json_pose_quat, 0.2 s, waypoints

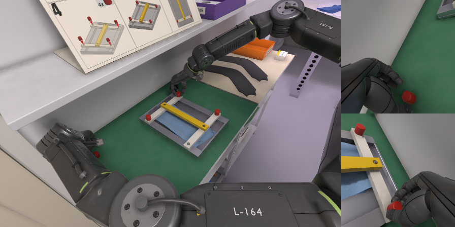R 634 -56 48, 1 0 -100, 85 52 1, 11, tips 14 26 104, 17 50 105, 3 50 106, -11 44 102, -23 46 92. L 679 360 38, 0 1 -100, -84 54 0, 36, tips 13 -15 104, 18 -63 106, 3 -64 106, -11 -64 102, -23 -65 91. Base. Camera 234 429 522, 50 -53 -69, -76 -65 -6
{"right": {"position": [0.634, -0.056, 0.048], "rotation": [0.002, 0.489, 0.872, 0.003], "gripper": 0.011, "thumb": [0.014, 0.026, 0.104], "index": [0.017, 0.050, 0.105], "middle": [0.003, 0.050, 0.106], "ring": [-0.011, 0.044, 0.102], "little": [-0.023, 0.046, 0.092]}, "left": {"position": [0.679, 0.360, 0.038], "rotation": [0.002, -0.478, 0.878, 0.003], "gripper": 0.036, "thumb": [0.013, -0.015, 0.104], "index": [0.018, -0.063, 0.106], "middle": [0.003, -0.064, 0.106], "ring": [-0.011, -0.064, 0.102], "little": [-0.023, -0.065, 0.091]}, "base": [0.000, 0.000, 0.000]}

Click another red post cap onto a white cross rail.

{"right": {"position": [0.633, -0.056, 0.048], "rotation": [-0.001, 0.489, 0.872, -0.001], "gripper": 0.000, "thumb": [0.013, 0.042, 0.099], "index": [0.017, 0.043, 0.103], "middle": [0.004, 0.043, 0.103], "little": [-0.024, 0.047, 0.092]}, "left": {"position": [0.679, 0.360, 0.037], "thumb": [0.012, -0.014, 0.105]}, "base": [0.000, 0.000, -0.001]}
